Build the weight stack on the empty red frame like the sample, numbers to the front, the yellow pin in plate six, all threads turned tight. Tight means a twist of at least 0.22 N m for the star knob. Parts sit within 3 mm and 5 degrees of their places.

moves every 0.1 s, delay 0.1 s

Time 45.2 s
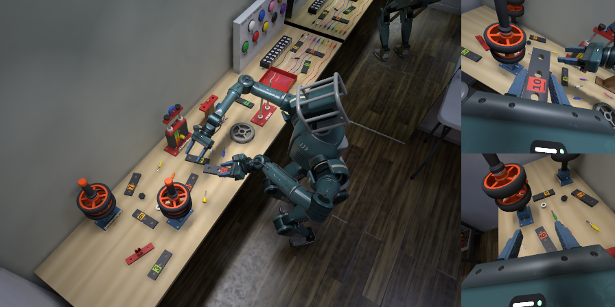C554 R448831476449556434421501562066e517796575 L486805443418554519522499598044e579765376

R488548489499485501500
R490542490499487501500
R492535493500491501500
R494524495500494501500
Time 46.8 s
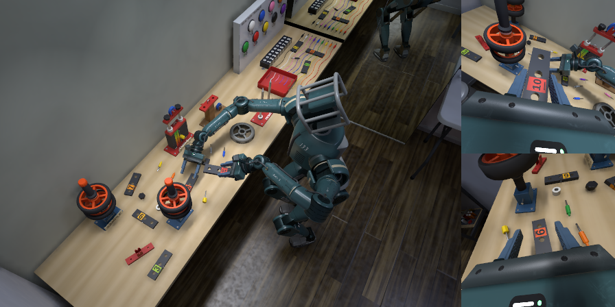C554 R441860470468554422408501538066e514822563 L486805443418555519522499598044e579765376

R501517499
R501526499500499501500
R501529499500499501500
R501528499
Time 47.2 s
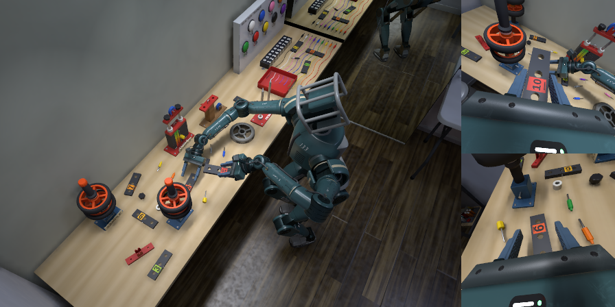C554 R441870469469554422407500537066e514828561 L486805443418555519522499598044e579765376

R500523500
R500516500
R501510499500499500500
R500505500
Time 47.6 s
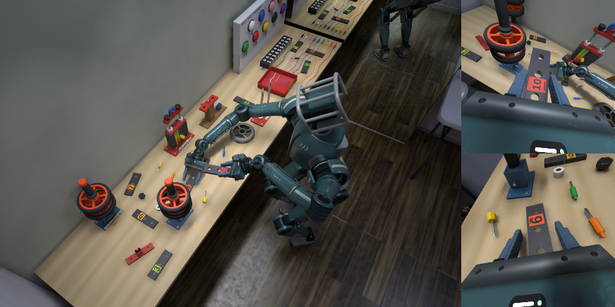C554 R442878469470554422407500536066e515833559 L486805443418555519522499598044e579765376

hold
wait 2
R500500500500500500463
hold
hold
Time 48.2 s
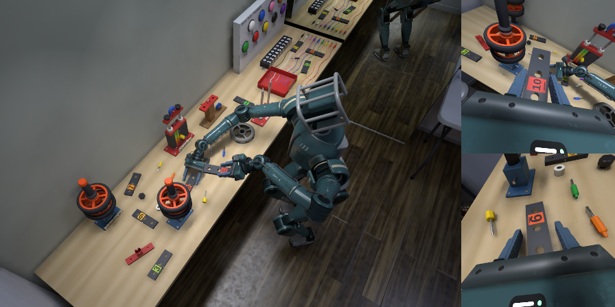C554 R441878469470554421407501536061e515833558 L486805443418555519522499598044e579765376

R501500500500500500460
R500500500500500500460
R500500501500500500490
R500500501500501500490
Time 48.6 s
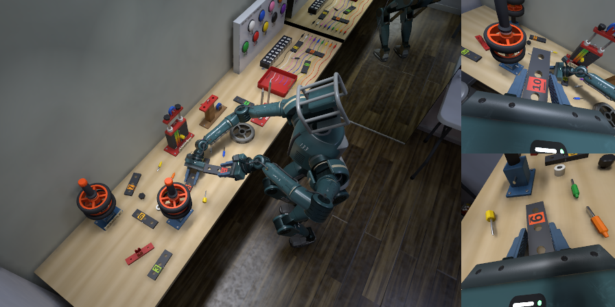C554 R442878469471554421406501535044e515833558 L486805443418554519522499598044e579765376

R500499501500501500490
R500492501
R500484500
R500474499499501501500
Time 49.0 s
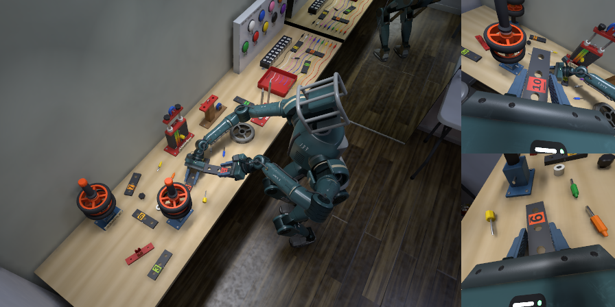C554 R442878469470555422407501536044e515833559 L486805443418555519522499598044e579765376

R501468501499502501500
R501460502499504501500
R502455503499506500500
R506451503499508500500e498461516
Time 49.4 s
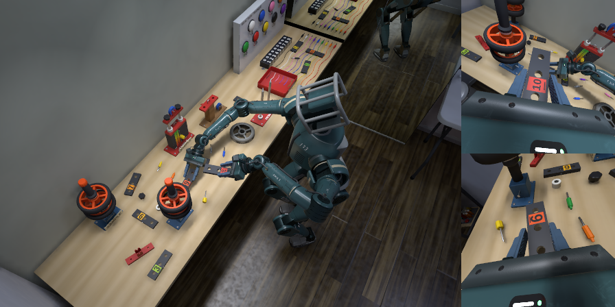C554 R441863470466554423409500541044e514821565 L485805443418555519522499598044e579765376

R509449505499509500500e501454518
R513450506499509500500e504454516
R516451507499510500500e508456516
R519453509499510500500
